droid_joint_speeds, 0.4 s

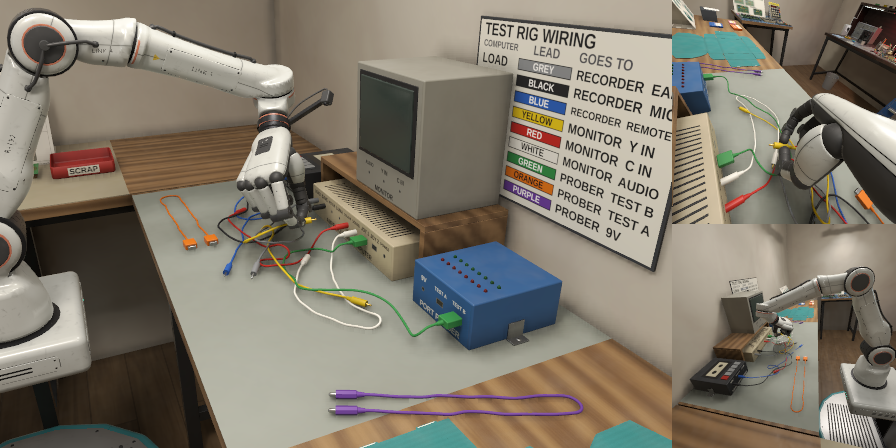R joints -2 18 92 -73 107 120, 590 -160 75, 26 -27 -93, -72 -69 0, 0, tips 22 54 155, 30 77 156, 9 64 89, -14 61 79, -31 60 72. Torso joints 355. Base. Camera 223 -1093 519, 39 83 -40, 90 -43 0

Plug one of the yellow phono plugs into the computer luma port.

[-0.34, -0.04, 0.30, -0.23, -0.55, -0.15, 1.00, 0.002, 0.009, -0.007, 0.003, -0.009, -0.008, 0.000, 0.000, 0.000, 0.000, 0.000, 0.000, 0.000, 0.000, 0.000, 0.000, 0.000, 0.000, 0.000]
